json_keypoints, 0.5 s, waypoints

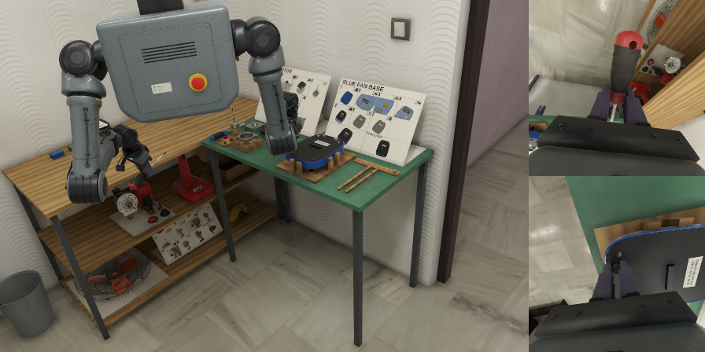R 389 -364 101, 0 0 -100, 58 -81 0, 15. L 312 222 143, 37 -11 -92, 67 72 19, 27. Base. Camera -1214 -107 933, 86 -7 -51, -14 -98 -11
{"right": {"points": [389.0, -364.5, 220.5, 379.2, -350.0, 100.6, 399.3, -378.2, 100.5]}, "left": {"points": [267.7, 235.2, 254.2, 327.9, 239.2, 147.8, 296.5, 205.6, 139.1]}, "base": [0.0, 0.0, 0.000]}

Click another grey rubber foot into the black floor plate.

{"right": {"points": [388.7, -364.1, 212.1, 374.7, -343.8, 92.1, 402.9, -383.3, 92.0]}, "left": {"points": [267.6, 235.3, 254.4, 318.8, 229.6, 145.6, 305.4, 215.2, 141.9]}, "base": [-0.1, -0.1, 0.000]}
